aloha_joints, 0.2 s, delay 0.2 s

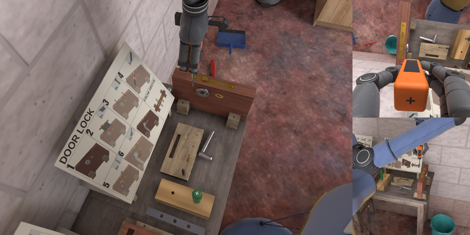R joints 129 44 -121 121 -74 20 51, 653 -253 1165, 1 0 -100, -37 93 -1, 36, tips 0 -29 176, 15 29 177, -15 29 177. Torso joints 761. Base. Camera 355 164 1769, 32 -34 -89, -79 -62 -5
[2.243, 0.770, -2.114, 2.116, -1.290, 0.355, 0.885, 0.23, 0.000, -0.029, 0.176, 0.015, 0.029, 0.177, -0.015, 0.029, 0.177, 0.761, 0.000, 0.000, 0.000]

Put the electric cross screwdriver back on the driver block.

[2.191, 0.658, -2.046, 2.217, -1.221, 0.317, 1.135, 0.13, 0.000, 0.001, 0.165, 0.015, 0.006, 0.170, -0.015, 0.003, 0.168, 0.761, 0.000, 0.000, 0.000]
